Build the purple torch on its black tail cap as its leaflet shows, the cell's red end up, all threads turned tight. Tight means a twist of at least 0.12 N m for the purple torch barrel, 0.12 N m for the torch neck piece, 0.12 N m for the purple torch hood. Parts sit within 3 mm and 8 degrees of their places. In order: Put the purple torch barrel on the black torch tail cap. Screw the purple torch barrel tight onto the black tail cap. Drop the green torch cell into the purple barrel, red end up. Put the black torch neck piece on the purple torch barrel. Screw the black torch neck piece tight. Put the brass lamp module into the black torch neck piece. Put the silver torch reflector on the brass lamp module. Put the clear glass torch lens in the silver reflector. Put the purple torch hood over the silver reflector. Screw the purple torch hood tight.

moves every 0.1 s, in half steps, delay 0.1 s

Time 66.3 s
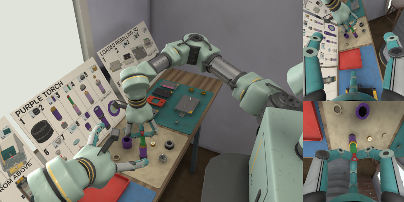C537 R489668420506600504581493559012t500488631i514508631m486508632e537607466 L474629361524560577596495474142t500582647i571459647m429459647e473639264

R503514499
R503514499
R503514499
R503514499
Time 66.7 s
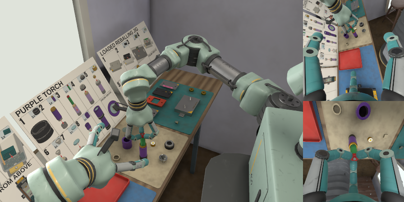C537 R489670420506600505581493559012t500488631i514508631m486508632e537609466 L474628361524560577596495474142t500582647i571459647m429459647e473639264

R503514499
R503514499
R503514499
R501514498
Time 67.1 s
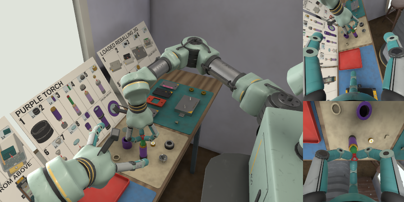C537 R489673420506600504581493559012t500488631i514508631m486508632e537610466 L474628361524560577596495474142t500582647i571459647m429459647e473639264

R501512498
R501512498
R503512499
R503514499
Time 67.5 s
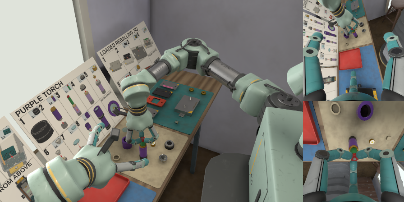C537 R489675420506600504581493559012t500488631i514508631m486508632e537612466 L474628361524560577596495474142t500582647i571459647m429459647e473639264

R503514499
R503514499
R503514499
R503514499m516492487
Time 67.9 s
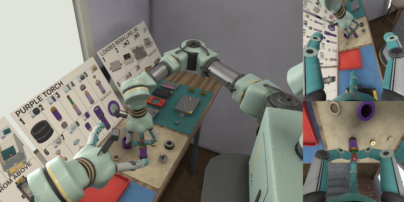C537 R489678420506600505581493559012t500489631i514508631m486508632e536613466 L474628361524560577596495474142t500582647i571459647m429459647e473639264

hold
hold
hold
hold
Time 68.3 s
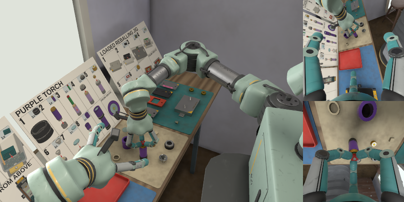C537 R489680420505600504581493559012t500489631i514508631m486508632e536614466 L474628361524560577596495474142t500582647i571459647m429459647e473639264

Rt500507496i487494491m513493490
R503496499t500502498i495498497m505498497
R503492499t500499500i501500500m499500500
R502490501500496500500t500498500i502501500m498501500
R508484503498482499500t500497500i503502500m497502500
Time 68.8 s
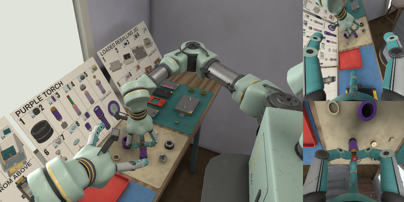C537 R489680420506600504581493559014t500488631i514508632m486508632e536614466 L474628361524560577596495474142t500582647i571459647m429459647e473639264

R516480508497464501500t500495500i503502500m497502500
R536480518496436501500t500484502i510506500m490506500
R554484529494410500500t500477502i512507502m488507502
R571490541492388499500t500478502
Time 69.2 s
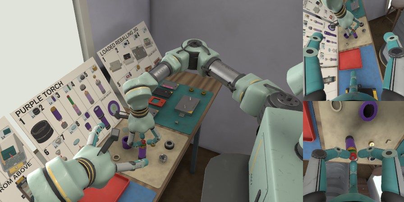C537 R491678421505600504571494570025t500481632i519511632m481511632e539612467 L474629361524560577596495474142t500582647i571459647m429459647e473639264

R580494546492376499500t500484501
R583500547492368499500t500500501
R583506547494366500500t500506500
R580520544494364500500t500508500
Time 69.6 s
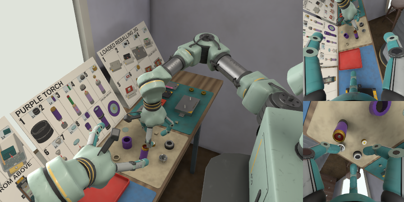C537 R503677428503600502511497599053t500461634i528516634m472516634e555609475 L474628361524560577596495474142t500582647i571459647m429459647e473639264

R573534539496366501500
R557546530496376501500
R541552522497390501500
R523548512497412501500
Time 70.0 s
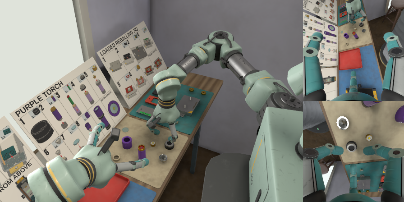C537 R513681434501600501452499588050t500467634i528516634m472516634e564611479 L474628361524560577596495474142t500582647i571459647m429459647e473639264

R513538504497434501500
R506524500
R503510499499480502500
hold
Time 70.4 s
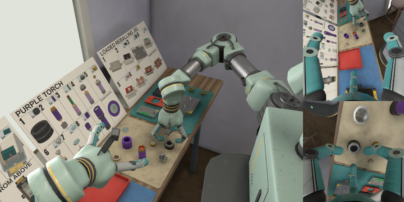C537 R515688436500600500420500560049t500467634i528516634m472516634e568613480 L474629361524560577596495474142t500582647i571459647m429459647e473639264

hold
hold
hold
R501510496
R500522494
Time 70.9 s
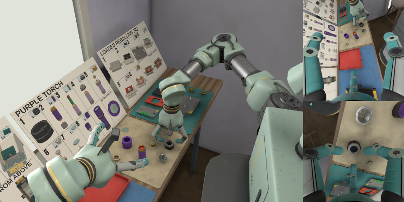C537 R515688436500600500419500559049t500467634i528516634m472516634e568613480 L474628361524560577596495474142t500582647i571459647m429459647e473639264

R500538494
R499546496
R499542496
R501532498
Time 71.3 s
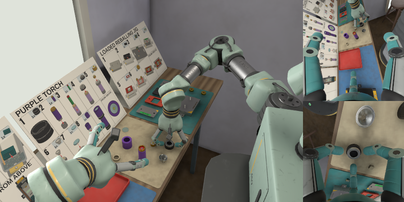C537 R515694435500600500419500559049t500467634i528516634m472516634e567616480 L474628361524560577596495474142t500582647i571459647m429459647e473639264

R501518498500500500500
hold
hold
hold
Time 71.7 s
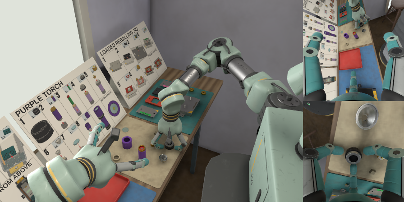C537 R515698435500600500419500559049t500467634i528516634m472516634e566618480 L474628361524560577596495474142t500582647i571459647m429459647e473639264

hold
Rt500508499i493496499m507496499
Rt500502500i497498499m503499499
Rt500507498i490494495m510494495
Rt500503499i495497499m505497499
Rt500507500i496498501
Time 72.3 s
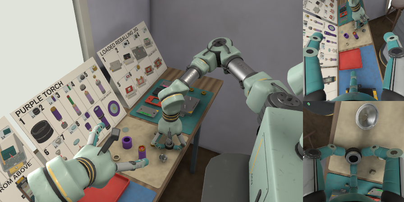C537 R515698435500600500419500559035t500473633i522512631m478513631e565618480 L474628361524560577596495474142t500582647i571459647m429459647e473639264

Rt500507497i495498498m505497498
Rt500513493i486492490m515492490
Rt500519488i478487482m522487482
R501494498t500516490i481488485m520488485
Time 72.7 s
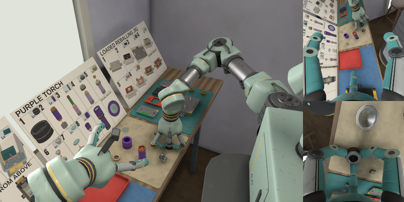C537 R515697435500600500419500559032t500476633i520512632m479512632e566618480 L474628361524560577596495474142t500582647i571459647m429459647e473639264

R501480498
R501460498500492500500t500515491i483488487m519490487
R503434499500478500500t500514492i484489488m518491488
R499412496500462500500t500513492i485489489m517491489
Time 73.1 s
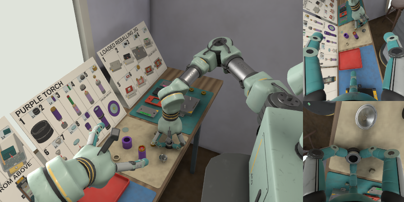C537 R515696435500600500419500559032t500476633i519513631m478512632e566617480 L474629361524560577596495474142t500582647i571459647m429459647e473639264

R492394491500446500500t500512493i486490490m516492490
R473396480500438500500i487490490m516493490
R446410465500432500500t500511493i488491491
R421434452500432500500e408444460
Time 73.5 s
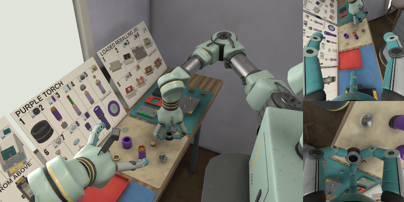C537 R514682434500600500408500538032t500476633i519513631m479512632e567610479 L474628361524560577596495474142t500582647i571459647m429459647e473639264

R404460440500430500500t500511494m515493491
R400480439500434500500t500510494
R408494441500440500500
R424502451500450500500
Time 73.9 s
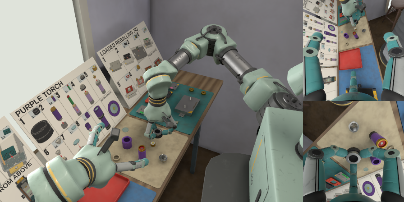C537 R501674427500600500400500503032t500476633i520513631m479512632e553602473 L474629361524560577596495474142t500582647i571459647m429459647e473639264

R444508464502462501500
R465510478501474503500
hold
R494502494499494502500
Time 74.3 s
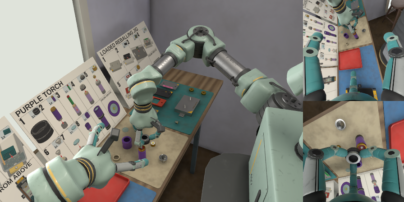C537 R491675421501600500402501480032t500476633i520513631m479512632e541601467 L474629361524560577596495474142t500582647i571459647m429459647e473639264

hold
Rm515494491
hold
hold
R499498489
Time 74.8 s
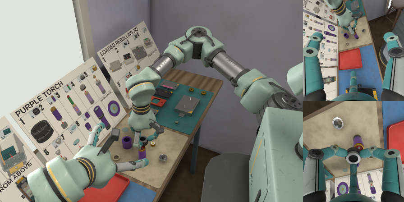C537 R490676420500600500403500478032t500476633i520513632m479512632e540601467 L474628361524560577596495474142t500582647i571459647m429459647e473639264

R498498480
R496498473
R496498473
R498496480
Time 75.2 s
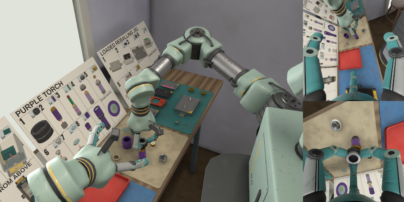C537 R489676418500600500403500478032t500476633i520513632m479512632e539601466 L474628361524560577596495474142t500582647i571459647m429459647e473639264

hold
hold
hold
hold
R500500500i488491491m515495491
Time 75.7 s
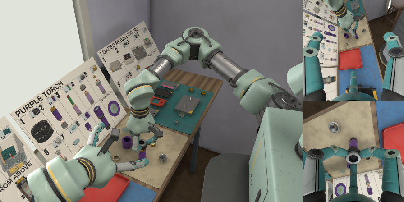C537 R489676416500600500403500478032t500476633i520513632m479512632e537601465 L474628361524560577596495474142t500582647i571459647m429459647e473639264

R500504500
R502510501
R503512499
R503514499
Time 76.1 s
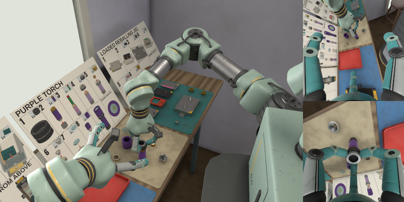C537 R488677416500600500403500478032t500476633i520513632m479513632e537602464 L474628361524560577596495474142t500582647i571459647m429459647e473639264

R503514499
R503512499
R503508499
hold
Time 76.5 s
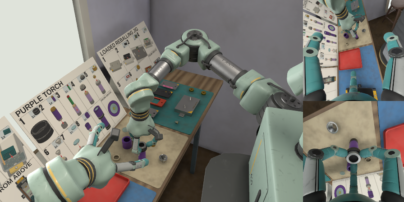C537 R489679416500600500403500478032t500476632i520513632m479513631e537603465 L474628361524560577596495474142t500582647i571459647m429459647e473639264

R503498499i486490490m516494490
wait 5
R503504499
R503508499500506500500
R503510499500546500500
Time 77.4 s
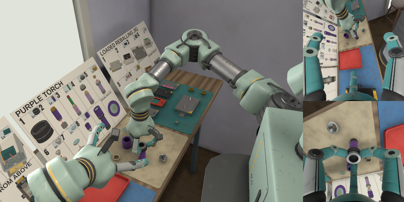C537 R489679416500600500403500478032t500476632i520513632m479513631e537603465 L474628361524560577596495474142t500582647i571459647m429459647e473639264

R503508499500590500500
R502508501500630500500t500511495i485490489m517494490
R502508501500650500500t500512494i484489488m518493489
R502508501500658500500
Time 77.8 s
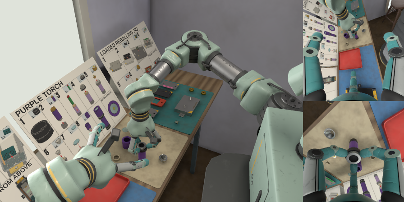C537 R489679416499600500401499510032t500476632i520513631m479513631e537605465 L474628361524560577596495474142t500582647i571459647m429459647e473639264

R502508501500660500500
R502508501500662500500
R502508501500662500500
R502508501500662500500
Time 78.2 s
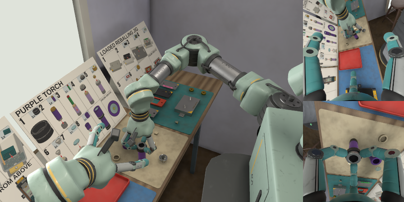C537 R488679416500600500439500579032t500476632i521513631m479513631e537609466 L474628361524560577596495474142t500582647i571459647m429459647e473639264

R501508503500662500500
R501508503500662500500
R501508503500662500500i483489487m519493488
R504508501500662500500
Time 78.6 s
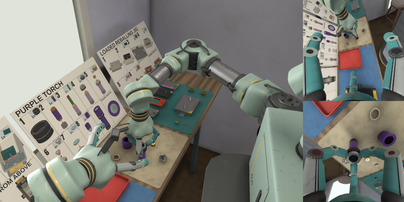C537 R488679416500600500528500596032t500476632i520513631m479513631e537614466 L474628361524560577596495474142t500582647i571459647m429459647e473639264

R504508501500662500500
R504506501500662500500
R504506501500662500500
R504506501501662498500
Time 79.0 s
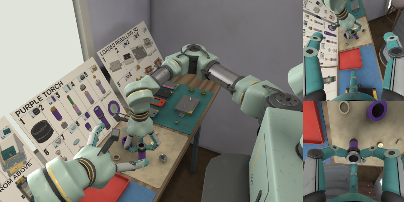C537 R488679416499600500585501553032t500476632i520513631m479513631e537618467 L474628361524560577596495474142t500582647i571459647m429459647e473639264

R504506501501662498500
R504506501501660498500
R504506501501660498500
R504506501501660498500
